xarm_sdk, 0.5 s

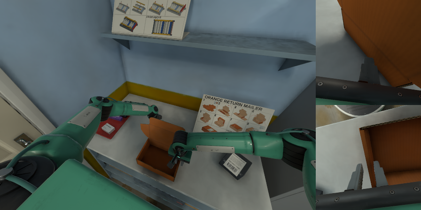R 439 43 89, 0 -8 -100, 1 100 -8, 23. L 549 202 54, -58 -57 -58, -71 70 1, 0. Base. Camera 133 36 767, 68 30 -66, 41 -91 0
right.set_servo_cartesian([439.1, 43.1, 89.0, -175.3, 0.1, 179.5])
right.set_gripper_position(181)
left.set_servo_cartesian([549.0, 202.0, 53.8, 179.3, -54.6, -134.3])
left.set_gripper_position(0)
base.move(0.0, 0.0, 0.0)

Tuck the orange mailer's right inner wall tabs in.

right.set_servo_cartesian([440.2, 44.2, 90.8, -174.1, 0.0, 179.2])
right.set_gripper_position(0)
left.set_servo_cartesian([569.4, 283.3, 77.7, 176.9, -49.8, -129.7])
left.set_gripper_position(309)
